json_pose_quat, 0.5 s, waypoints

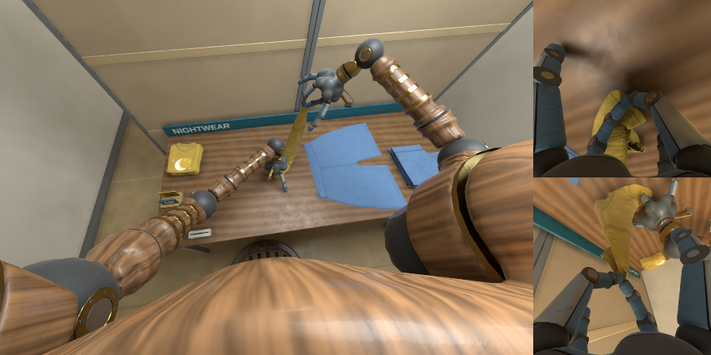R 711 -289 406, 23 51 -83, -14 86 49, 0, tips 0 -11 176, 115 0 177, 0 5 173, -116 0 177. L 592 -152 16, 1 -5 -100, -26 96 -6, 0, tips 0 10 174, 125 0 172, 0 -3 169, -125 0 172. Base. Camera 100 -14 970, 44 -7 -89, -16 -99 0
{"right": {"position": [0.711, -0.289, 0.406], "rotation": [0.133, -0.037, 0.955, 0.261], "gripper": 0.000, "thumb": [0.000, -0.011, 0.176], "index": [0.115, 0.000, 0.177], "middle": [0.000, 0.005, 0.173], "ring": [-0.116, 0.000, 0.177]}, "left": {"position": [0.592, -0.152, 0.016], "rotation": [0.003, -0.130, 0.991, -0.028], "gripper": 0.000, "thumb": [0.000, 0.010, 0.174], "index": [0.125, 0.000, 0.172], "middle": [0.000, -0.003, 0.169], "ring": [-0.125, 0.000, 0.172]}, "base": [0.000, 0.000, 0.000]}

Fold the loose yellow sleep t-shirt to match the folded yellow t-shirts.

{"right": {"position": [0.711, -0.289, 0.407], "thumb": [0.000, 0.010, 0.161], "index": [0.116, 0.000, 0.176], "middle": [0.000, -0.021, 0.151]}, "left": {"position": [0.594, -0.156, 0.016], "rotation": [0.005, -0.130, 0.991, -0.033], "thumb": [0.000, 0.008, 0.175], "index": [0.137, 0.000, 0.165], "middle": [0.000, -0.009, 0.176], "ring": [-0.137, 0.000, 0.165]}}
